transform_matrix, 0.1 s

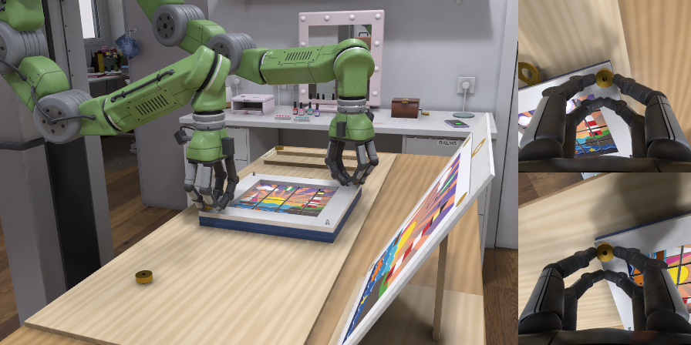R 421 -149 60, 0 0 -100, 26 97 0, 19, tips 18 -17 146, 18 19 146, -18 5 142, -18 -7 143. L 642 78 59, 1 0 -100, 95 -32 0, 19, tips 19 17 147, 18 -18 146, -18 -6 143, -18 5 142. Base. Camera 851 -983 400, -35 89 -29, 93 36 -3
right matrix: -0.966 0.257 0.002 0.421 0.257 0.966 -0.003 -0.149 -0.002 -0.002 -1.000 0.060; gripper: 0.019; thumb: 0.018 -0.017 0.146; index: 0.018 0.019 0.146; middle: -0.018 0.005 0.142; ring: -0.018 -0.007 0.143
left matrix: 0.324 0.946 0.005 0.642 0.946 -0.324 0.003 0.078 0.004 0.004 -1.000 0.059; gripper: 0.019; thumb: 0.019 0.017 0.147; index: 0.018 -0.018 0.146; middle: -0.018 -0.006 0.143; ring: -0.018 0.005 0.142
base: 0.000 0.000 0.000

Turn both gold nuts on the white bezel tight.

right matrix: -0.698 0.716 -0.001 0.416 0.716 0.698 -0.002 -0.157 -0.001 -0.003 -1.000 0.059; gripper: 0.004; thumb: 0.018 -0.001 0.140; index: 0.018 -0.004 0.137; middle: -0.018 -0.004 0.137; ring: -0.018 0.002 0.139
left matrix: 0.742 0.671 -0.002 0.634 0.671 -0.742 0.005 0.083 0.002 -0.005 -1.000 0.058; gripper: 0.004; thumb: 0.018 0.001 0.141; index: 0.020 0.003 0.137; middle: -0.018 0.003 0.139; ring: -0.018 -0.003 0.138
